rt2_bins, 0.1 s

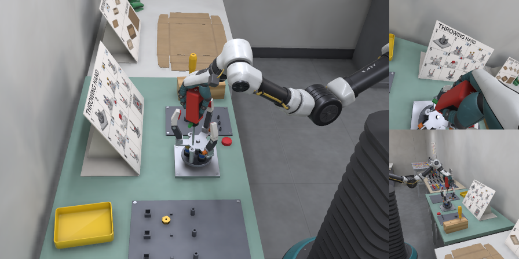R 656 -241 275, 1 2 -100, 76 -65 -1, 35, tips 18 22 124, 20 72 126, 4 72 125, -12 69 121, -27 68 109. Base. Camera 917 667 1013, -21 -72 -66, -97 23 6

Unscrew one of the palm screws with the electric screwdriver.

0 128 128 126 128 128 128 200 128 128 128 128 128 128 128 128 128 128 128 128 128 128 128 128 128 128
